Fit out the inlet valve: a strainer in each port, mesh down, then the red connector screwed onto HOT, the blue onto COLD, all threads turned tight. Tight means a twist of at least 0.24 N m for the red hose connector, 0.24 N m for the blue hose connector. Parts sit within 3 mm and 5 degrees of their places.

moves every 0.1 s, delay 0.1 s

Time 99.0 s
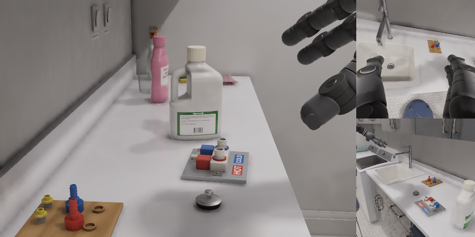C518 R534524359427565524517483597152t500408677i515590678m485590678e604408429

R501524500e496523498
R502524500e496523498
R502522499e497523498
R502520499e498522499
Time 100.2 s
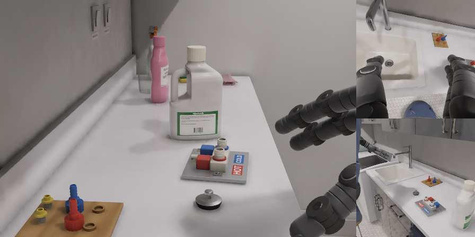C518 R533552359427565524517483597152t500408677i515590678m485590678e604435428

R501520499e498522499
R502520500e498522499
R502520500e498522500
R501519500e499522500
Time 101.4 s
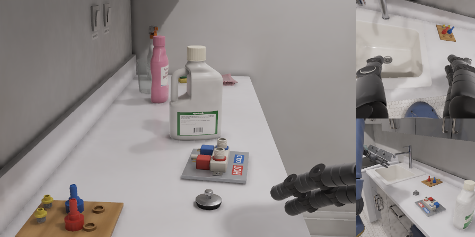C518 R533573359427564524517483597152t500408677i515590678m485590678e605459429

hold
hold
B500503496
B500510485
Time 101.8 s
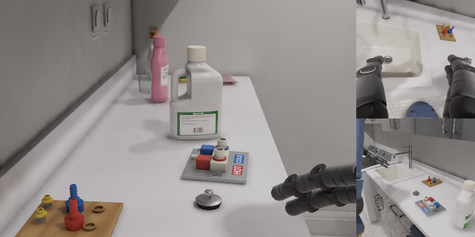C518 R534573359427565524517483597152t500408677i515590678m485590678e604459429

B501519471
B501529457
B502537445
B502544435
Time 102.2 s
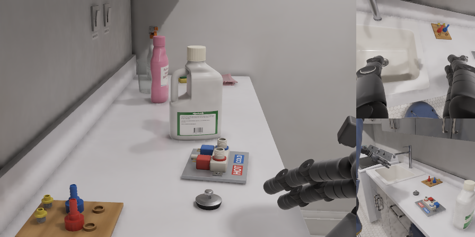C518 R530573364429565529524483596152t500408677i515590678m485590678e606459427

B503548429
B503550426
B503550426
B503548429
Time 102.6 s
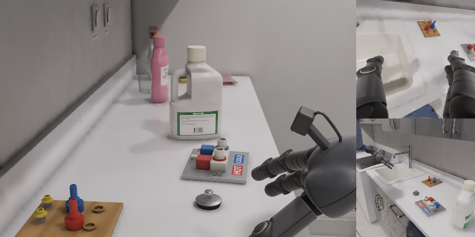C518 R522574377438565545545483588152t500408677i515590678m485590678e610459423

B503543436
B502537445
R501499501 B501530456
B500521470
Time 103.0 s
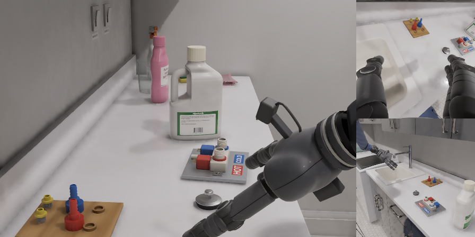C518 R518574388447565555560483578152t500408677i515590678m485590678e614459418

B500510485
hold
hold
hold
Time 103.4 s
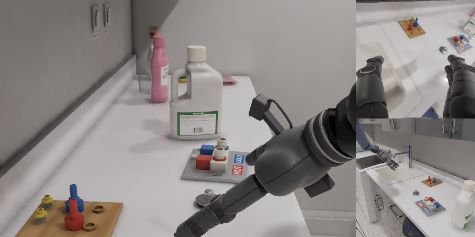C518 R518574391449565557563483575152t500408677i515590678m485590678e614459416

hold
R497500502498498501500t500501500i500499500m500499500
R492501508495496502500t500510500i500490500m500490500
R484504516492493503500t500512500i500488500m500488500
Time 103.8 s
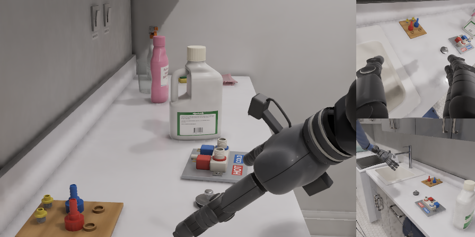C518 R517574392448565555562485577152t500409677i515589678m485589678e614458418

R478506522489491504500t500511499i500489499m500489499
R472507528487488506500t500508499i500490499m500490499
R469508531486486507500t500507500i500489500m500489500e495511587
R466509532486486508500t500506500i500488500m500488500e496518591
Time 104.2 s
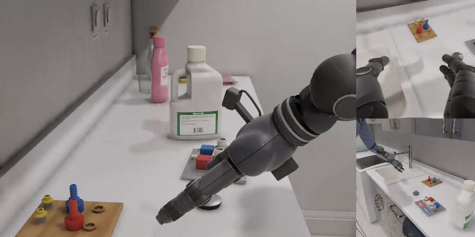C518 R508576400439569539553499585131t500422676i515576678m485576678e611459442

R464509532486486509500t500506500i500488500m500488500e495527593
R462510532488486510500t500507500i500488500m500488500e494535592
R461509532490487510500t500508500i500488500m500488500e494540587
R461510531492488509500t500508500i500488500m500488500e494542575
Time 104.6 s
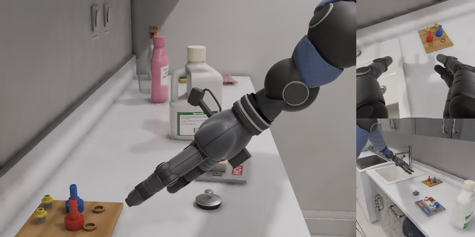C518 R492581413426566513535521591109t500430677i515561678m485561678e609469478

R460509530495490508500t500509500i500488500m500488500e494540561
R459508528501493506500t500509500i500488500m500488500e489532538
R458507525506496504500t500510500i500488500m500488500e483522514
R456506521511500501500t500510500i500488500m500488500e477511489
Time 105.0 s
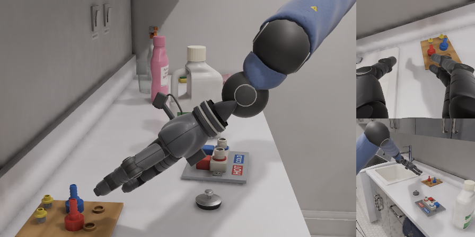C518 R472585428418558499519528594081t500442677i515545678m485545678e605484502

R454507520515502499500t500510500i500488500m500488500e470508474
R453505518519504498500t500511500i500488500m500488500e461515471
R453505519521506497500t500512500i500488500m500488500e456516462
R454506518521507496500t500512500i500494500m500494500e456513450
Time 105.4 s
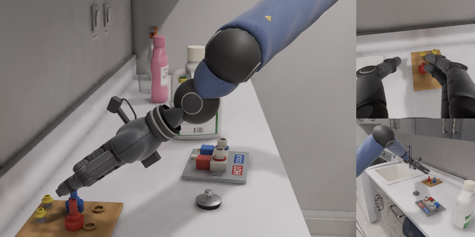C518 R455588436420558512521510597058t500452677i515533678m485533678e594488493

R456504514521508496500t500512500i500495500m500495500e454521451
R463503511520507497500t500512500i500496500m500496500e458524455
R470503509517506498500t500512500e464525463
R479500506512505498500t500507498i500493498m500493498e472523474
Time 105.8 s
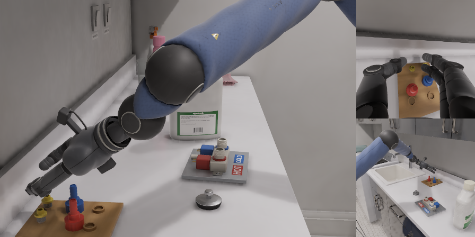C518 R435591444426555538531477592033t500469677i515525678m485525678e577495475

R487500503508504499500t500503500i500499500m500499500e479520485
R493499502505502500500t500506498i500496499m500496499e488513491
Rt500514495i500491497m500491497e494507496
Rt500501500i500499500m500499500
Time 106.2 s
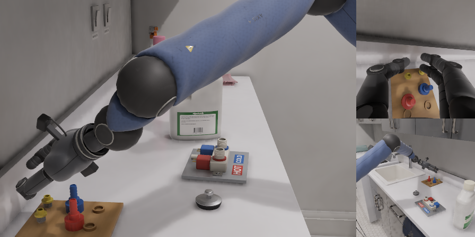C518 R429592447429552547534468588022t500476676i515521677m485521677e569502468

Rt500496502i500504501m500504501
hold
hold
R501498497
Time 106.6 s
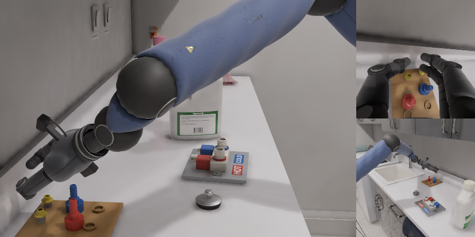C518 R430592446429552547534468588023t500476676i515522678m485522678e569502467

hold
hold
hold
R502507499
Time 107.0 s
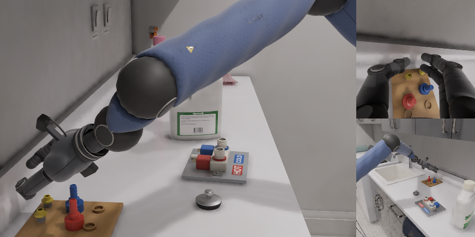C518 R430591446429552547534468588024t500475676i515523678m485523678e569502467

R504516499
R505525499
R504527499
R504526499
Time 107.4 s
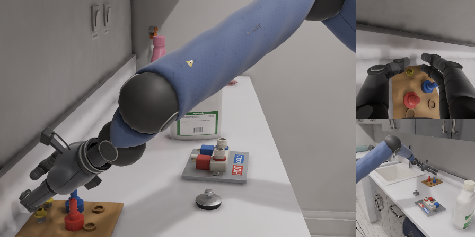C518 R431599446429552547534468588024t500475676i515523678m485523678e567504468

R503520499
R502516499
R501512499
R501506499
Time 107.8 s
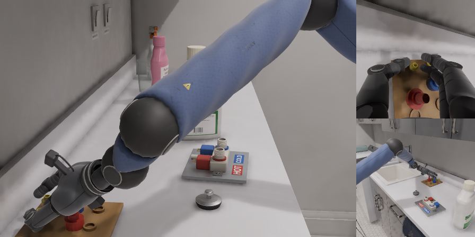C518 R432608446429552547534468588024t500475676i515523678m485523678e564509469

hold
hold
Rt500504500i500497500m500497500
Rt500505500i500496500m500496500
hold
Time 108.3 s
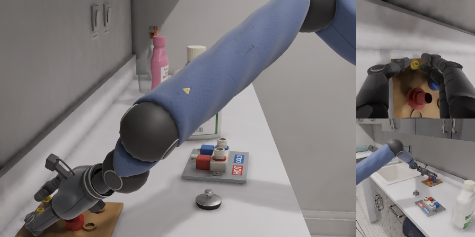C518 R432609446428552547534468588024t500476676i515522678m485522678e564510469

Rt500505500i500496500m500496500
Rt500499500i500496500m500501500
Rt500499500i500496500
Ri500496501
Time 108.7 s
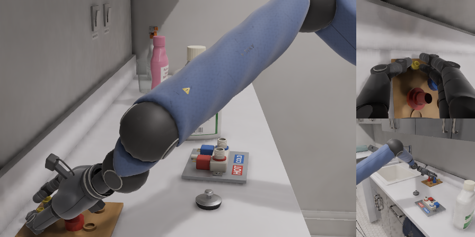C518 R432609446429552547534468588016t500480677i515517678m485520678e564510469

Ri500496500
Ri500495500
Ri500494500
hold
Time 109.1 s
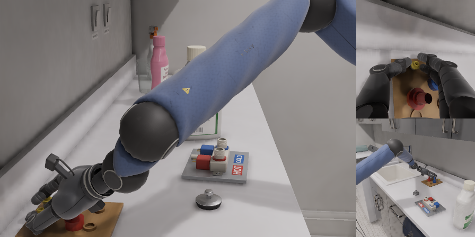C518 R432609446429552547534468588016t500479677i515513678m485521678e564510469

Rt500501500i500498500
Rt500505498i500498498m500497499
Rt500504500i500498500m500497500
Rt500501500i500501500m500501500
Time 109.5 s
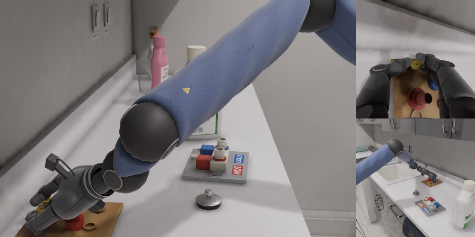C518 R432609446429552547534468588013t500480677i515509678m485521678e564510469

Rt500502499i500498500m500497499
Rt500506497i500495498m500494498
Rt500509496i500493497m500492497
Rt500507497
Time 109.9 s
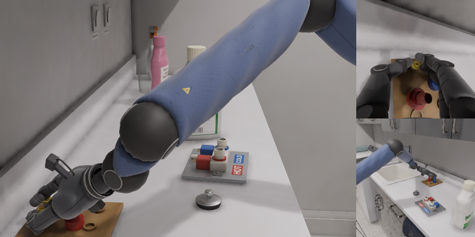C518 R432609446429552547534468588009t500482676i515507677m485521678e564510469

Rt500506498m500491497
hold
Rt500504499i500500501m500492497
Rt500501500i500503501m500494498
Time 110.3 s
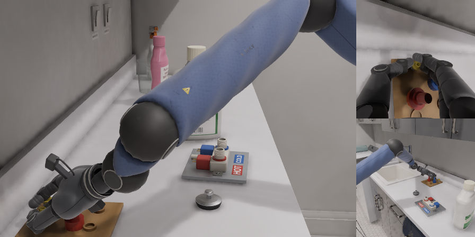C518 R432609446429552547534468588005t500484675i515502675m485521678e564510469

R501497498t500500501i500504502m500495499
R500490498i500503501
R500480499t500502500
R501470499t500503499i500499500
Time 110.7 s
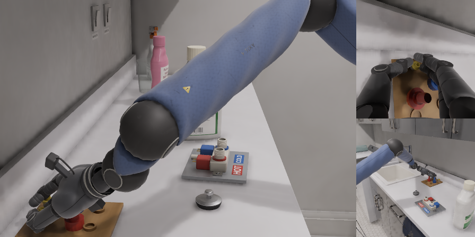C518 R432608446429552547534468588007t500482676i515505677m485519678e564509469

R503464500499499500500m500496499
R511466505495497501500t500504499e520482522
R520470512491495502500i500499500e531480540
R528479518489494503500i500499500m500495499e539481552
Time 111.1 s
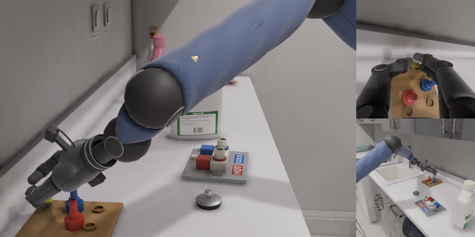C518 R432597446428553545533469589006t500483676i515504677m485519678e571502473

R532488519487493503500t500505498i500498499m500494498e541490561
R534492520486492503500t500506498i500497499m500493498e543499569
R540494524488493503500t500507497m500492497
R549494529490494502500t500507497i500497499m500491497
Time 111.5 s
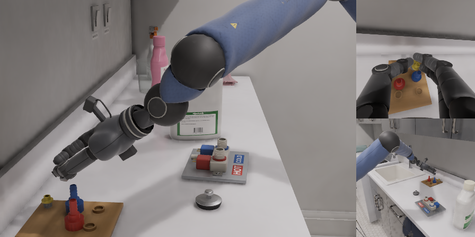C518 R446589455422556527525488596004t500484676i515502676m485519678e588496497

R554495531494496501500t500507497i500497499m500490497
R556496531497498500500e553503548
R555498530499500498500e549501537
R554498530501501497500e547501532
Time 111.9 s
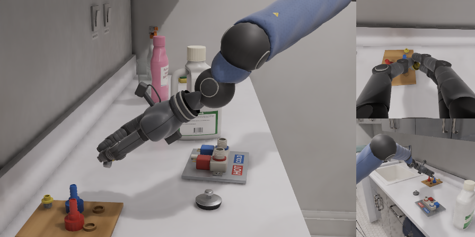C518 R467587468419556517520498598002t500485676i515500675m485519678e610497521

R554499531503502497500e545501528
R554500531504503496500e544501524
R554500531504503496500e544501521
R554500531505503495500e544501520
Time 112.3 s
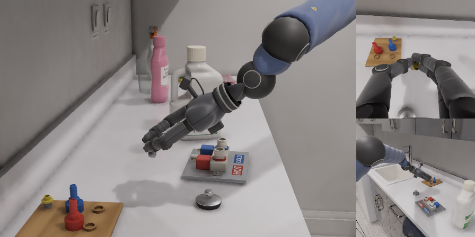C518 R490587481421558521522495597002t500485676i515499675m485519678e630496533

R555501531505503494500e544503518
R554501531504504494500e545505518
R554502532504504493500e545507517
R554503531504504492500
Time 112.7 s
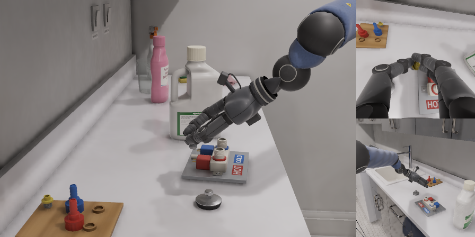C518 R512587495426561527525488596002t500485676i515499675m485519678e650497541

R553504530503504491500e539528526
R552505530503503490500e535537529
R548506529502503489500e532529521
R542505525502503489500
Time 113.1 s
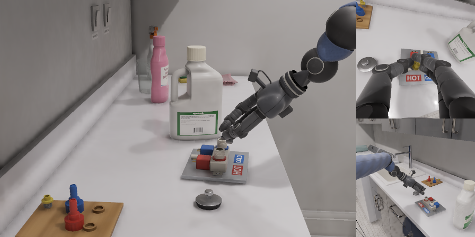C518 R534589508434568532526481595002t500485676i515499675m485519678e667507552

R533504517501503490500
R523503512501503492500
R512501507
R505500502500501498500
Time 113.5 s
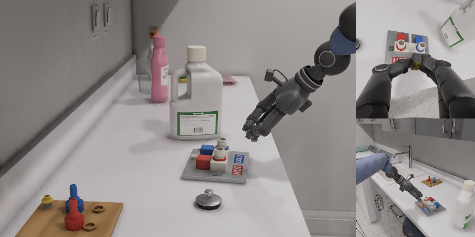C518 R549592517444575535527476593002t500485676i515499675m485519678e677512555

hold
hold
R493498502504500501500
R485498506509499502500
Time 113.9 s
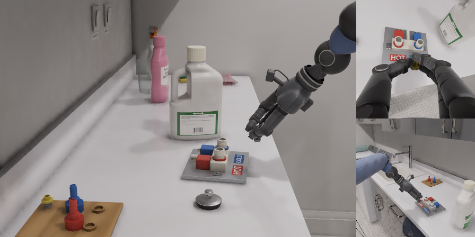C518 R550592518445576535527476593002t500485676i515499675m485519678e677512555

R478499509512498504500e481493495
R475498511514498506500t500506498m500489496
R474497512516498506500
R474498512516498506500
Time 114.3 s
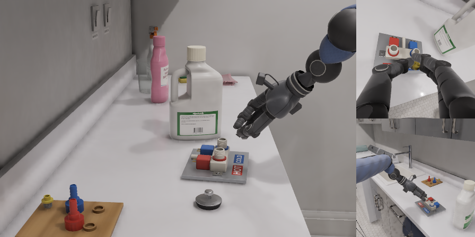C518 R541592522441567545527463589002t500485676i515499675m485519678e669508552

R477499510514498505500e476499496
R482501508511499504500e480499497
R490504504507499503500e487503500
R496507501
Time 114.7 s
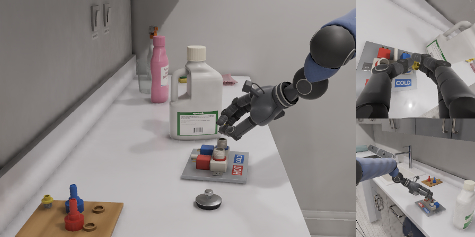C518 R531592528436553555527448581002t500484676i515499675m485519678e657505549

R499510499501500501500
R500510498
R500509498501499500500
R501508498t500505498m500492497
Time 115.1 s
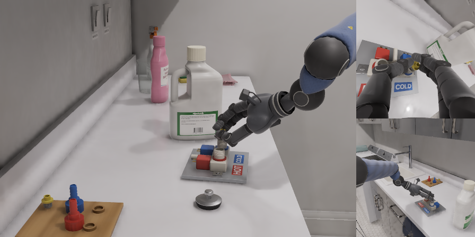C518 R530596528435551557528447580002t500484676i515499675m485519678e653506549

R501505498500500500500t500502499i500499500m500497499
Rt500499500i500501500m500501500
Rt500498500i500503500m500502500
Rt500497500i500504500m500503500
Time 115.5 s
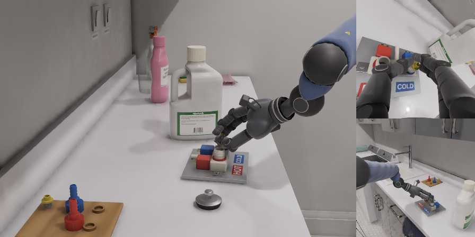C518 R529599528435551556527446580003t500483676i515499675m485520678e652507550

R501499499t500496500i500505500m500504500
Rt500493500i500518502m500507500
Rt500495500i500519502m500504500
Ri500516502m500499500
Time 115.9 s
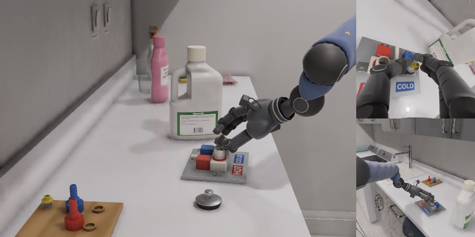C518 R530599528435551556527446580014t500479676i515506675m485524678e652508550

R500495498i500509501
R497488496499500501500i500504501
R490483491497500501500
R476484482494498502500e495497497
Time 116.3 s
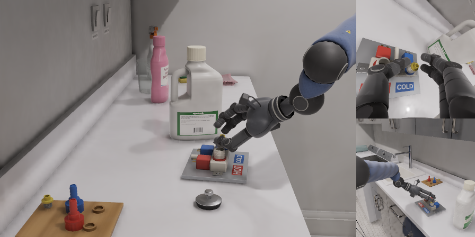C518 R529597528435551556528447580024t500476676i515522677m485524678e653507550

R463487474492497503500e486499496
R454490468489496504500e480503496
R449491465488496505500e476505497
R448492465487495505500e476508498
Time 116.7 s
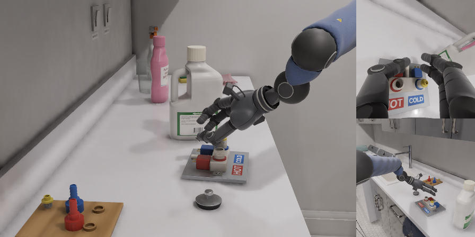C518 R515592518431554548527457586024t500476676i515523678m485523678e646505546

R448492464487495505500e475510498
R449492464488495506500e474511498
R448493463488495506500e471511496
R448494464489496505500
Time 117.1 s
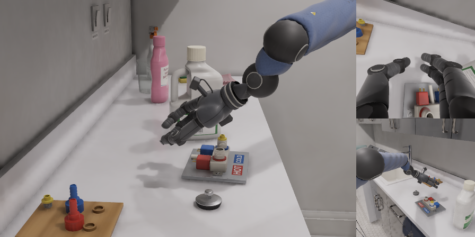C518 R493590503425557534524475594024t500476676i515523678m485523678e633505542

R449494464489496505500
R448495464490497505500
R448497465492498504500e460509482
R447499463496500502500e451502469
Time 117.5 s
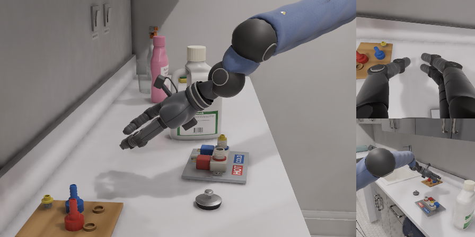C518 R471588488421557522521491597024t500476676i515523678m485523678e618509537

R449500463501502500500e444502460
R455502466505505497500e440514461
R460503469507506496500e440518457
R463505474508507495500e444510447
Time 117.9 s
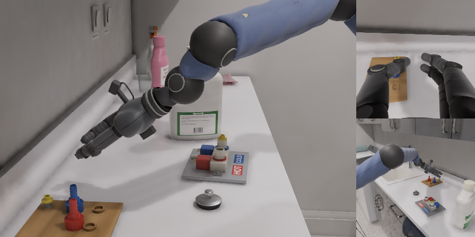C518 R449588474422558524524492597024t500476676i515523678m485523678e596510521

R466505475510508494500e448502436
R470504475511509494500
R476503479510508495500
R483502486508505496500
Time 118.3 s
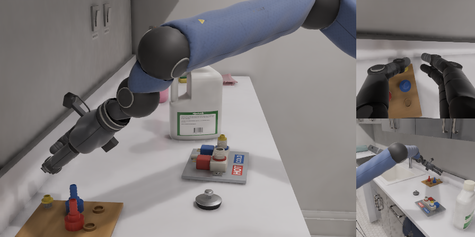C518 R435591464431560540533477592024t500476676i515523678m485523678e575511496

R492500494505503498500
hold
R501498499
hold
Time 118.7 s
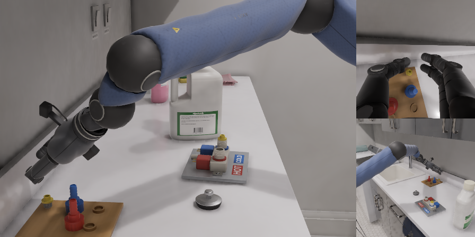C518 R430592460435560548536469588024t500476676i515523678m485523678e568512484

hold
hold
R501507500
R501516500
